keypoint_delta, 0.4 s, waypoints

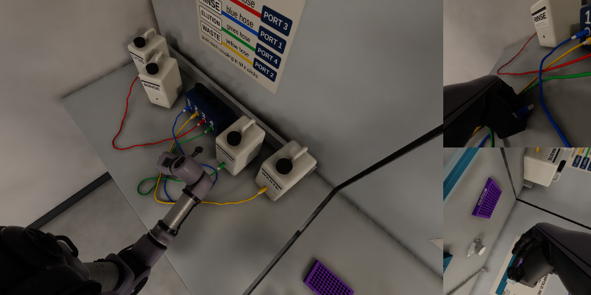R 345 593 -218, 93 33 -16, 14 9 99, 24, tips 15 27 124, 22 66 125, 5 66 125, -11 40 66, -27 38 59. L -188 755 324, 1 98 17, 89 7 -45, 20, tips 15 -29 124, 22 -64 126, 5 -64 125, -11 -40 66, -27 -38 59. Base. Head 36 62. Camera 1621, 0 88 47, 100 0 0

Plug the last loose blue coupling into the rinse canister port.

R500500500501500504500500495t499499500i500500500m500500500r500500500l500500500 L500501500482498508518501490t500494500i499511499m500508500r500500500l500500500 B500500500 E499500
